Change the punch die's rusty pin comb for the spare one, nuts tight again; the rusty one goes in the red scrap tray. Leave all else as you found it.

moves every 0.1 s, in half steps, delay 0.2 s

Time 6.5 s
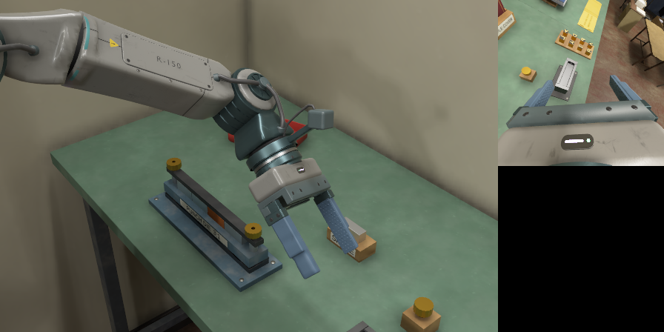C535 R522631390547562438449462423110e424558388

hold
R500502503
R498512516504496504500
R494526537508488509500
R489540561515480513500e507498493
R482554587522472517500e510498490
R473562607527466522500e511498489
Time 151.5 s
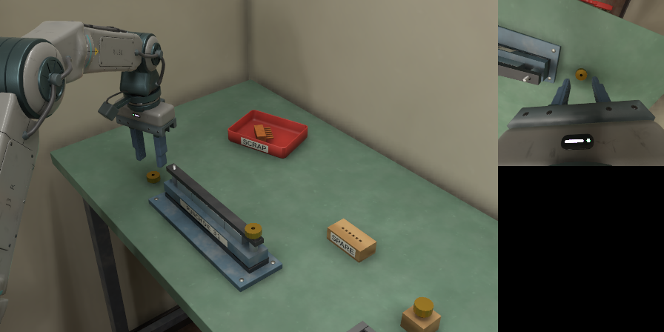C535 R446672504500600500414500551041e425584424

R500538500
R500522500
hold
hold
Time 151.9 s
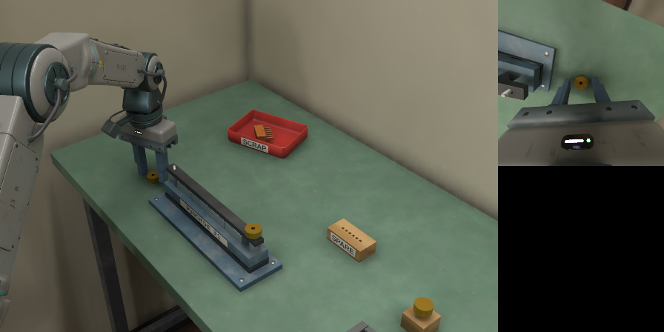C535 R446680504500600500414500551041e425586426

R500500500
hold
R500500500500500500480
hold
hold
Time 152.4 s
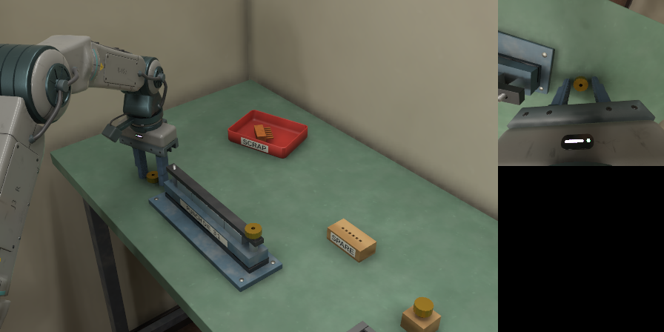C535 R446680504500600500414500551041e425586426

hold
R500494500500490500500
R500482500500472500494
R500466500499446501500
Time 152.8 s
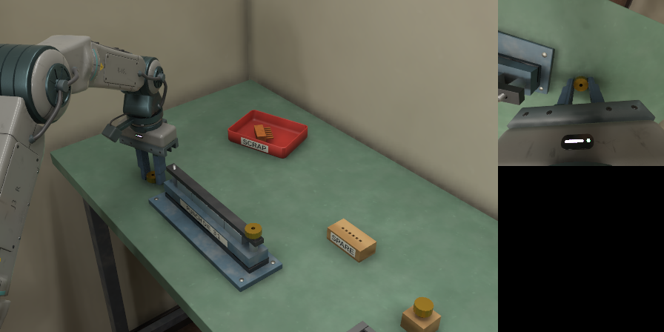C535 R446680504500600500413500549027e425586426

R500452500499418501500
R501440499501402501500
R500436500501394501500
R501438499499390501500
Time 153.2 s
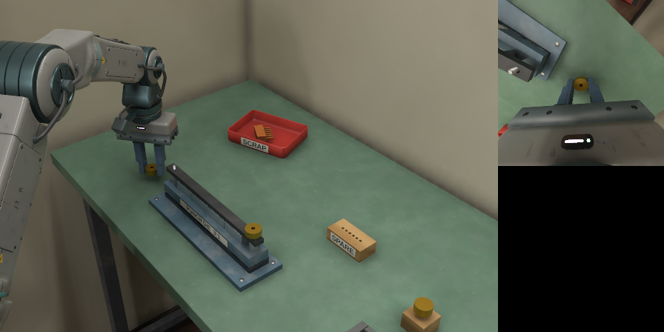C535 R446672504500600500400500506027e429583422

R504444496499390501500
R510452487500390500500
R517460478501390501500
R524472471499390501500
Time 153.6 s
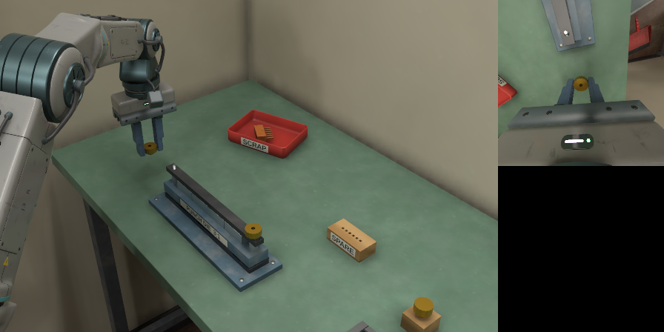C535 R447659503500600500432500426027e434580418

R532484464499390501500
R534494458500392503500
R537496452501394501500
R533500457500404500500
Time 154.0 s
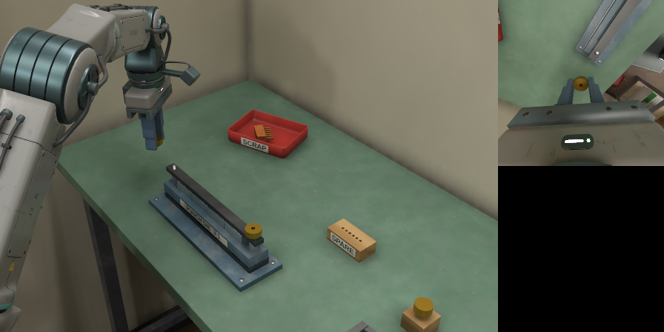C535 R452655497500600500496500400027e441576411

R526502466500420500500
R520512478499444501500
R513520485500470500500
R504520493500488500500
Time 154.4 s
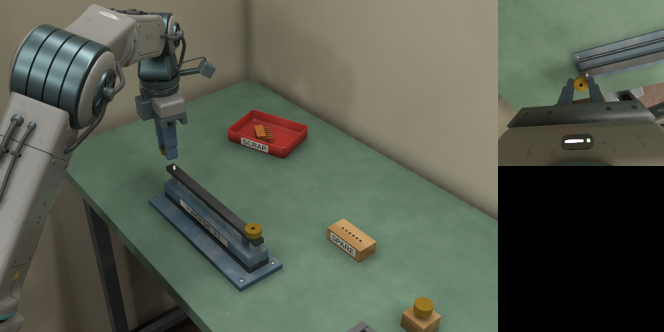C535 R459655489500600500557500418027e447574404

R500508497500496500500
R501502499
hold
hold
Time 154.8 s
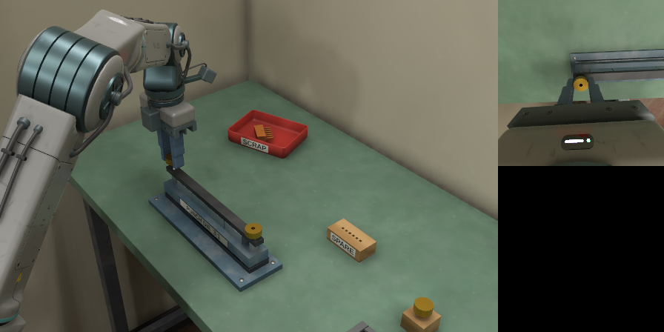C535 R460658487500600500564500423027e448574404

R500502500
R500506500
R500508500
R501510501
R500508500
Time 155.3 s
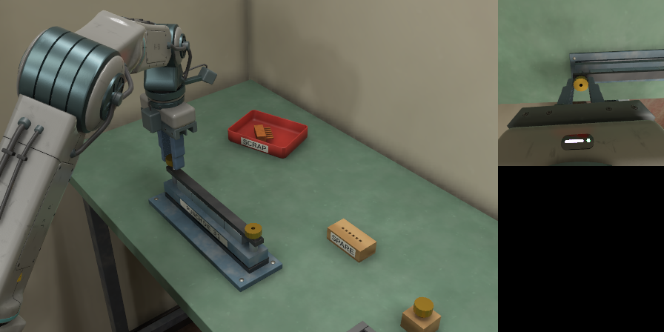C535 R460659487500600500564500423027e448575404

R500504500
hold
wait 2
R500502500500506500500
R500502500500546500500
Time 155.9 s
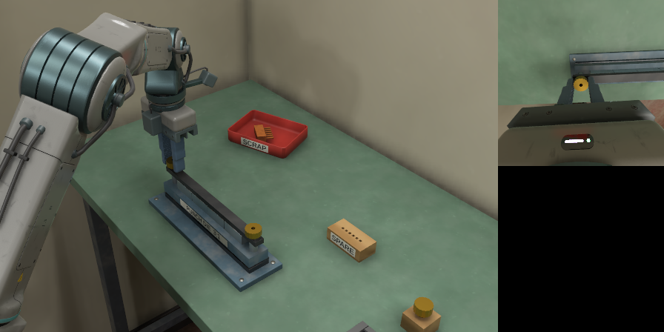C535 R460660487500600500564500423027e448575404

R500502500500588500500
R500502500499610499500
R500502500500614497500
R500502500500616497500
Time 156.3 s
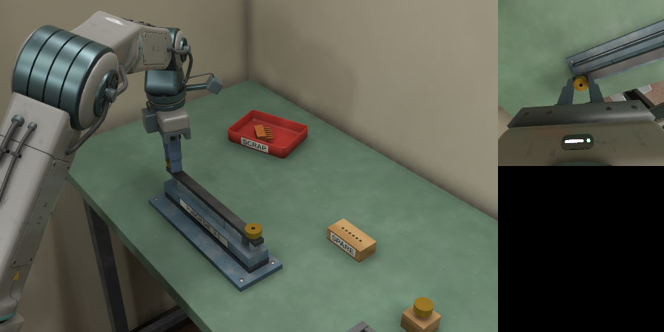C535 R460660487500600500507500400027e445574405

R501502499499616499500
R501502499500616500500
R501500499500614500500
R501500499499614499500
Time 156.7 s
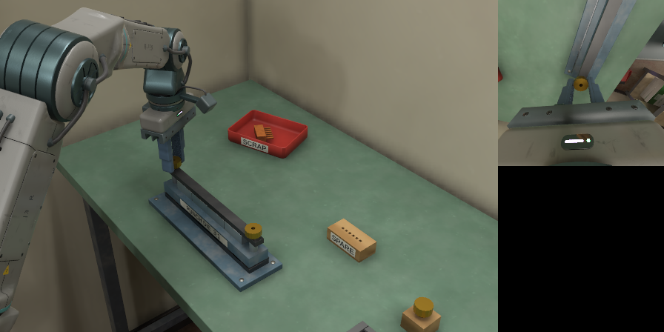C535 R460660487500600501438500422027e439572407

R501500499499614499500
R500500497499616499500
R500500497499616499500e467500512
R499500499499614499500
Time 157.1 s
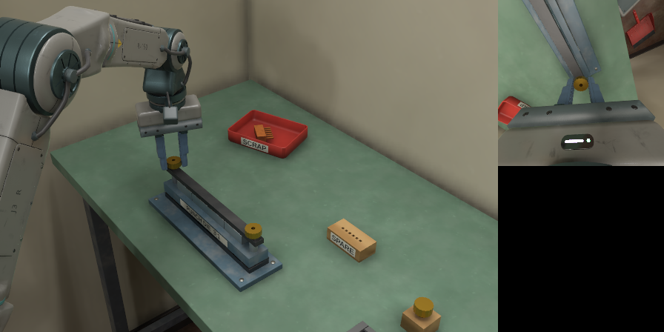C535 R460660487500600500400500493027e434572409

R499500499499614499500
R499500499500614500500
R499500499499614499500
R499500499499614499500
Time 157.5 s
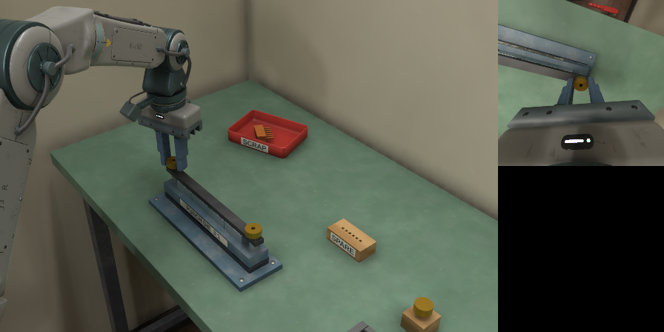C535 R460660487500600500436499577027e428572411

R500500500499616499500
R500500500499616499500
R500498500500614497500
R500498500500614497500
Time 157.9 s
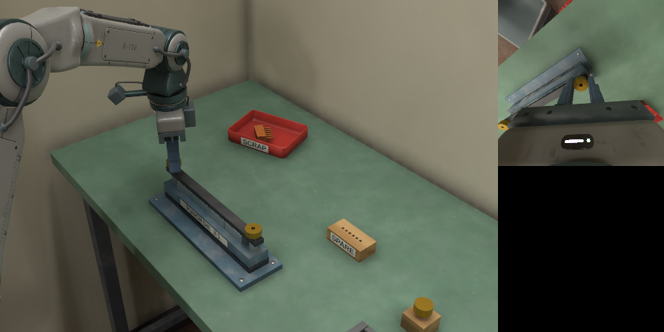C535 R460660487500600500504500600027e423573413

R500498500499614499500
R500498500500614500500
R500498500501614499500
R500498500500616497500
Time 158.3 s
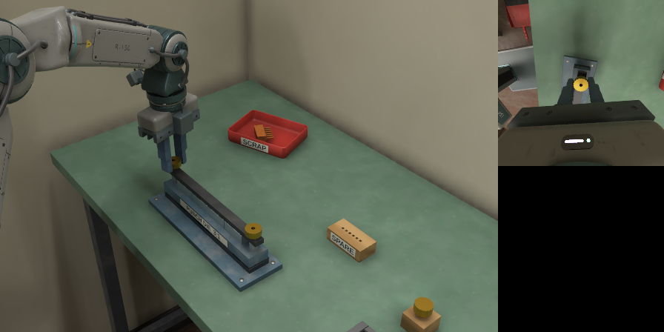C535 R460660487500600500583500556027e417574416

R501498501499608499500
R501498501500568500500
R501498501501526499500
hold
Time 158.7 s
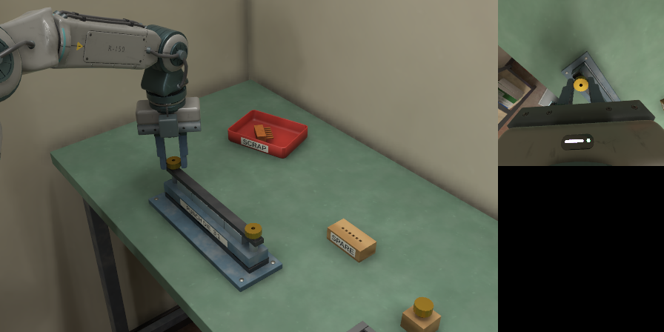C535 R460660487500600500600500498027e413576418

hold
R501498501501498499510
hold
hold
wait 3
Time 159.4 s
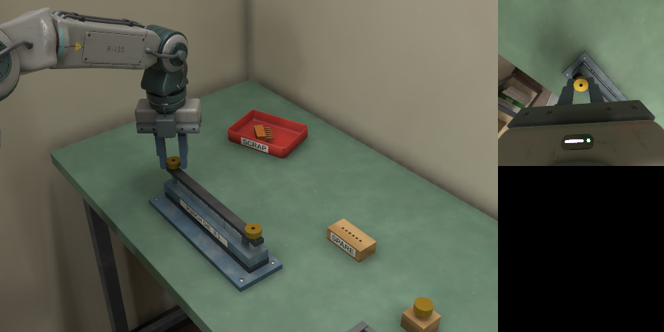C535 R460660487500600500600500498034e412576418

R499500499500492500500
R499500499500454500500
R500500500500412500500
R501500499500390503500
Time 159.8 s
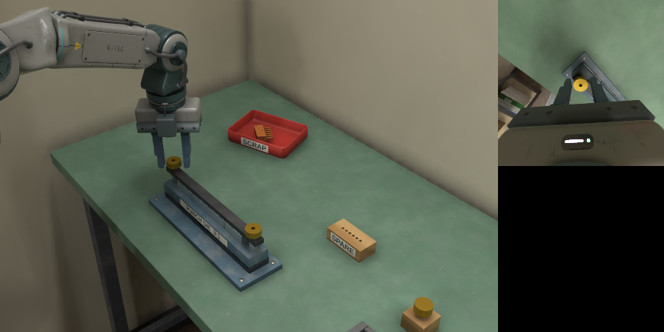C535 R460660487500600500599500511036e413575417

R500500500500386503500
R500500500500386500500
R500500500500384500500
R500500500500384500500
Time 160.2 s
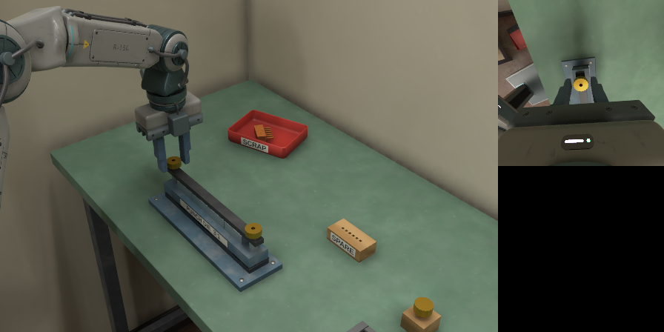C535 R460660487500600500568500573036e419574415

R501500499501386501500
R499500499500386503500
R500500500499386501500
R500500500500386500500
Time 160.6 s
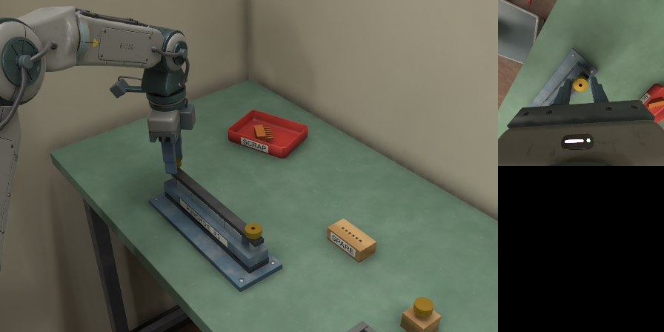C535 R460660487500600500481500598036e425572412

R500500500500386500500
R501500499500386500500e518498493
R500500500499386501500
R499500499500386503500
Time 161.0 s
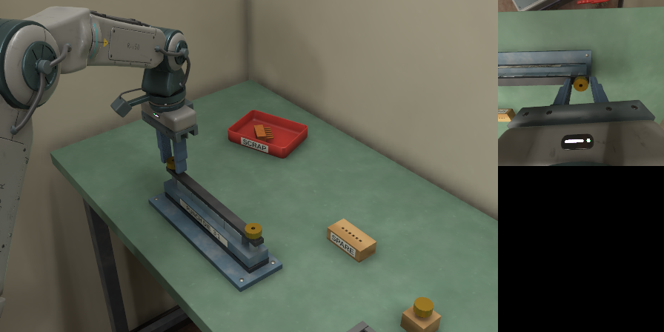C535 R460660487500600500414500552036e429572410

R500500500500384503500
R500500500500384500500
R500500500500386500500
R499500499501386501500
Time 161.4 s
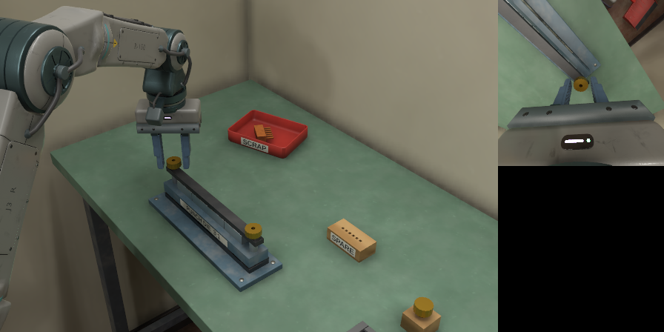C535 R460660487500600500404500471036e435572409

R501500499500386503500
R500500500500386500500
R500500500500386500500
R499500499501386501500
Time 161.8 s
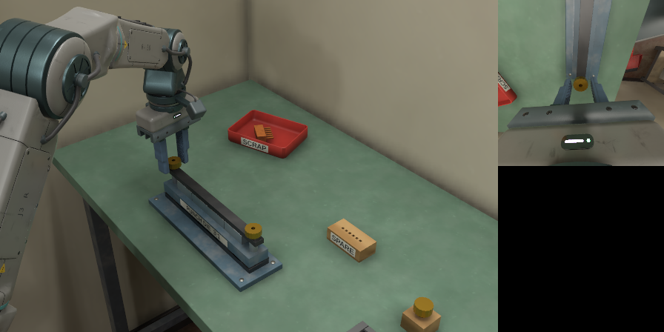C535 R460660487500600500448500415036e440573407

R500500500500392503500
R500500500500432500500
R500500500500474500500
hold
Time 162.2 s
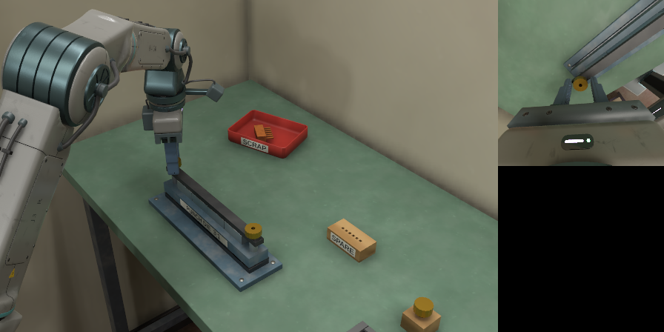C535 R460660487500600500526500403036e445574405

hold
R501500501500502500485
hold
R500500500500500500500
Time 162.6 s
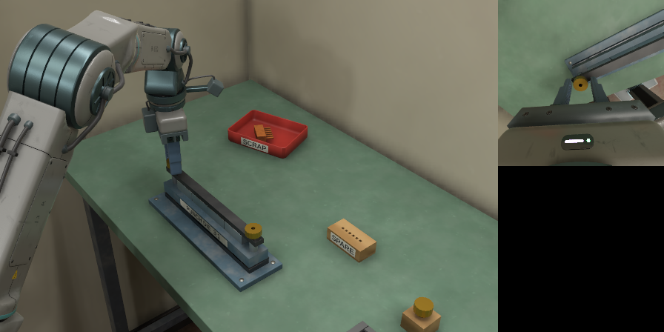C535 R460660487500600500528500404031e445574405

hold
R500500500500508500500
R500500500500546500493
R500500500500588500504
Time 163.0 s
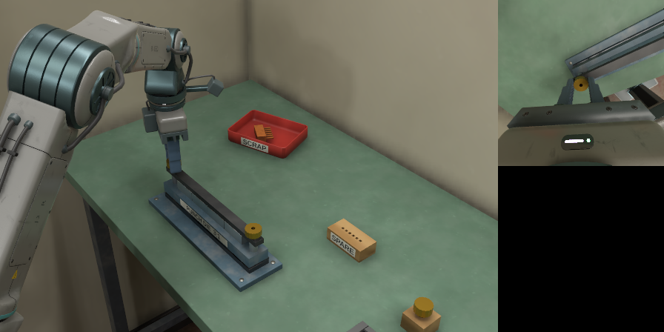C535 R460660487500600500526500403027e445574405

R500500500499610499500
R500500500499614499500
R500500500500614497500
R500500500499616499500
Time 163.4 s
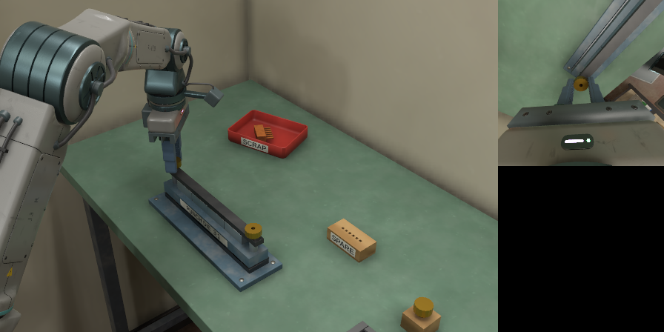C535 R460660487500600500465500406027e440573407

R500500500499616499500
R500500500499614499500
R501500499500614500500
R501500499500614497500
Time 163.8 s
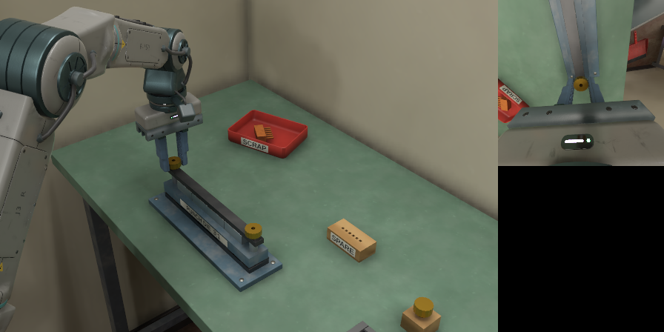C535 R460660487500600500407500463027e435572409

R500500500500614497500
R500500500499614499500
R500500500499616499500
R500500500499616499500
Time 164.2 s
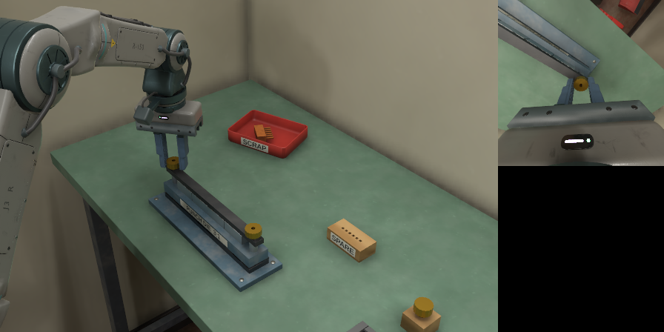C535 R460660487500600500410500544027e430572410

R500500500500614497500
R500500500500614497500
R500500500499614499500
R500498500500614500500
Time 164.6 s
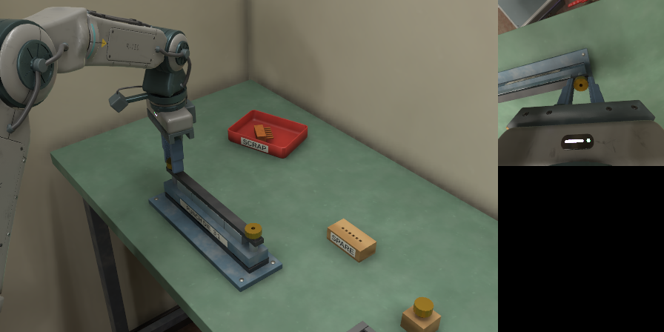C535 R460660487500600500483500598027e424572412

R500498500499614499500e467508515
R500498500499616499500
R500498500499616499500
R501498501501614499500
